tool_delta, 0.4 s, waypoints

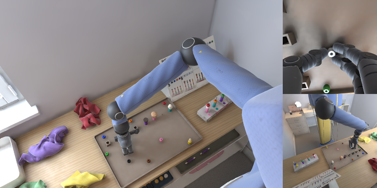R -160 1232 579, -1 100 2, 30 3 -95, 8, tips 0 -16 177, 15 16 178, -15 15 178. Base. Camera 1258, -5 79 61, 100 6 0

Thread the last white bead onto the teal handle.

R501499474500500500492t500505498i500496499m500497499 B500500500
